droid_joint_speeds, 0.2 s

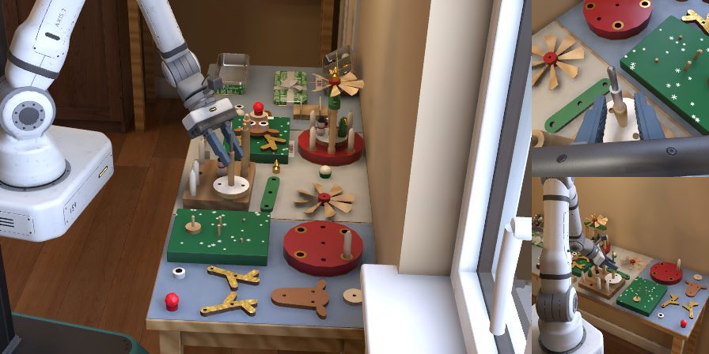R joints -39 22 138 -90 43 -29, 466 139 115, 63 -36 -69, -50 -87 1, 30. Torso joints 437. Camera 940 -1465 1052, -21 84 -51, 97 25 2

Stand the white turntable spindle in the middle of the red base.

[0.00, 0.01, 0.00, -0.01, 0.00, 0.01, 0.91, 0.000]
